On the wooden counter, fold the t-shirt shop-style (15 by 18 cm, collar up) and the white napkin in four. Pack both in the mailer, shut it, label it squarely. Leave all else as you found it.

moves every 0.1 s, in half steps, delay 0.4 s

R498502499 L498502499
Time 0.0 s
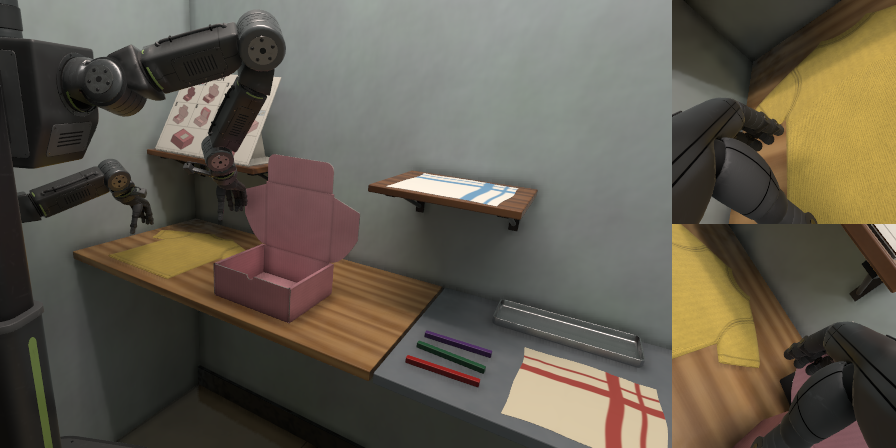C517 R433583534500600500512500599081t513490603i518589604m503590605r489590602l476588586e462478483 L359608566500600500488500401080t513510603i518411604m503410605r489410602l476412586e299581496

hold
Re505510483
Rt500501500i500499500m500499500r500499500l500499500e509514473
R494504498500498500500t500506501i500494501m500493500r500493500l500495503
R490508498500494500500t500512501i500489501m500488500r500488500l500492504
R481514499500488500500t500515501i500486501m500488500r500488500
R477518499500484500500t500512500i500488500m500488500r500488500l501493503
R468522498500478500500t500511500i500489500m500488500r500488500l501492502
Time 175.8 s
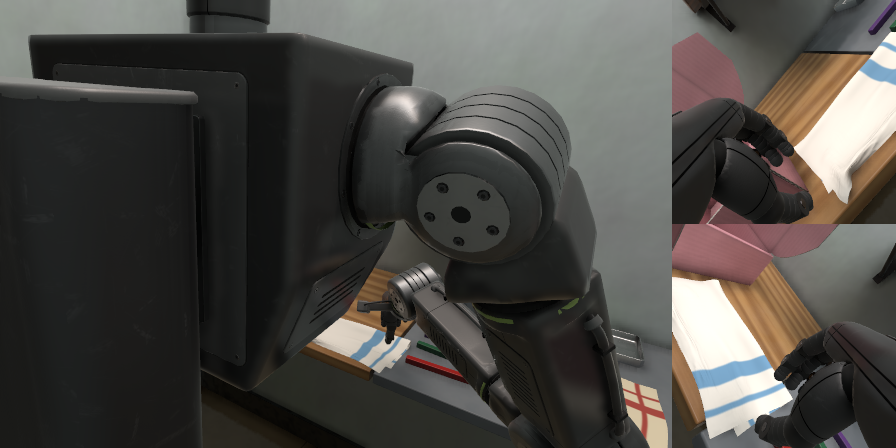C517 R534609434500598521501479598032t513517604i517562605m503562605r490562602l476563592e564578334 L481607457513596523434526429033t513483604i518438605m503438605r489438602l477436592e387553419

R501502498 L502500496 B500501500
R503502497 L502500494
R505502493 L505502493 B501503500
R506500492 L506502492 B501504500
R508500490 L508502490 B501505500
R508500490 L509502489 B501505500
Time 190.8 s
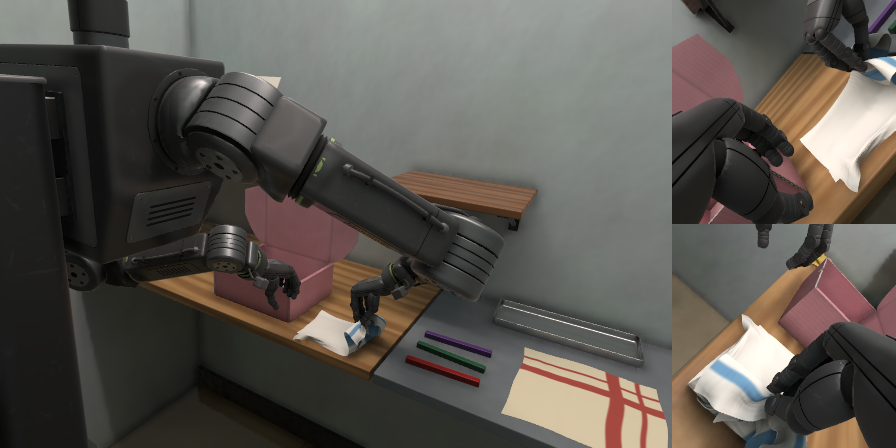C517 R522617458490599506414488550000t513533603i518542606m504540605r490538602l476539592e543548379 L481607457513597523434525430033t513483604i518438605m503438605r489438602l477436592e386586445

R467520517504500506500
R472522515504502506500
R476522512504502506500
R478522511504500506500
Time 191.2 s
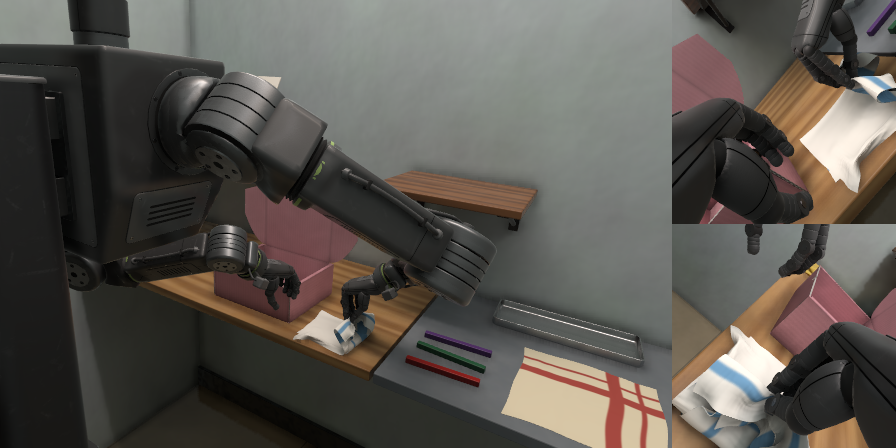C517 R516618462485598509415483549000t513533603i518542606m504540605r490538602l476539592e541550380 L481607457513597523434525430033t513483604i518438605m503438605r489438602l477436592e386586445

R479522509e488512514
R482522508503500503500e490510513
R487520505503500503500
R490514504
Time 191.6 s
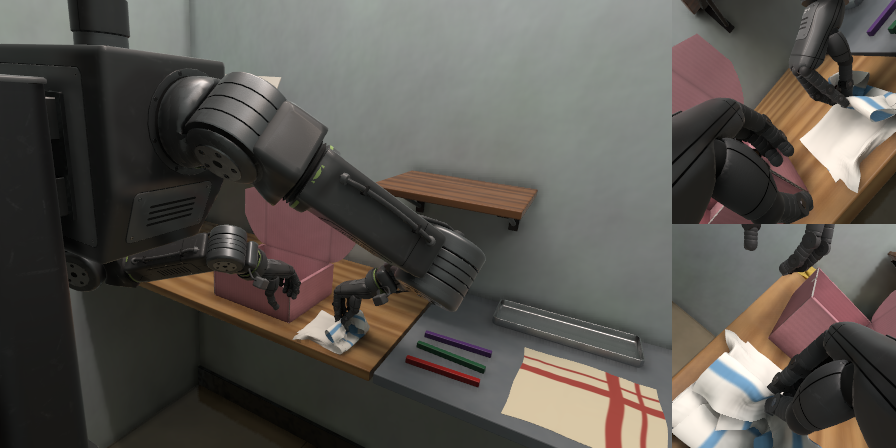C517 R512621464482598510416479549000t513533603i518542606m504540605r490538602l476539592e539554383 L481607457513597523434525430033t513483604i518438605m503438605r489438602l477436592e386586445

hold
hold
hold
hold
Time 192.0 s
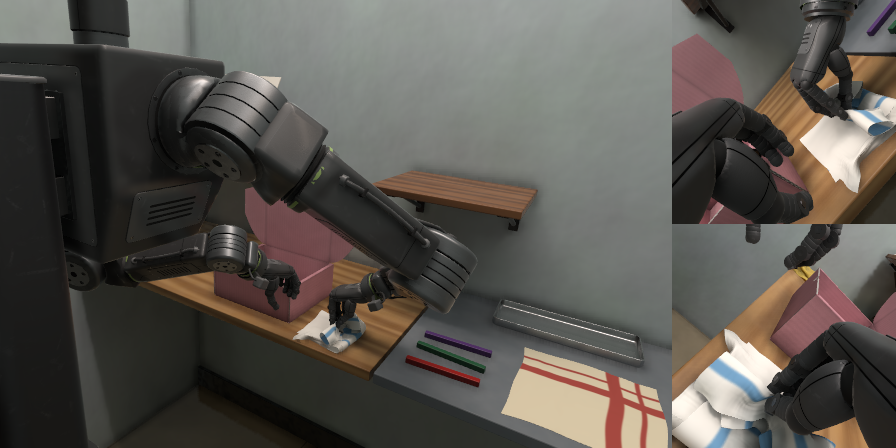C517 R509624465480597512416476549000t513533603i518542606m504540605r490538602l476539592e537556385 L481607457513597523434525430033t513483604i518438605m503438605r489438602l477436592e386586445

R498500499501500503500t506536478i497477487m501489493r500501500l500502500
R496500500502500505500t502519491i499493496m500502498r499511501l498510501
R496498500505500509500t500493500i500513500m500517500r499520502l498520501
R495498502507500509500t500480501i500520500m500520500r499523500l501523500
R495498502508500512500t500476502i499521499m500517500r501516499l502516499
R493498501508500512500t500485501i499513499m500512500
